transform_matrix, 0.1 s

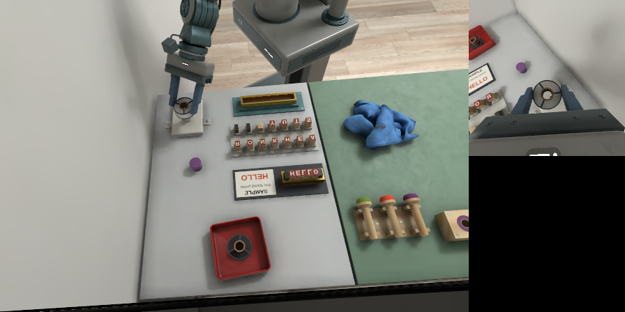R 526 265 99, 53 37 -76, 56 -83 0, 55. Base. Camera 600 735 660, -18 -43 -89, -87 49 -6
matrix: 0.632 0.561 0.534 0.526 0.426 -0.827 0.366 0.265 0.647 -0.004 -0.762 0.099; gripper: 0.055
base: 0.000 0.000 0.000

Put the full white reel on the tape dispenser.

matrix: 0.637 0.552 0.538 0.529 0.420 -0.834 0.358 0.252 0.646 -0.001 -0.763 0.083; gripper: 0.050
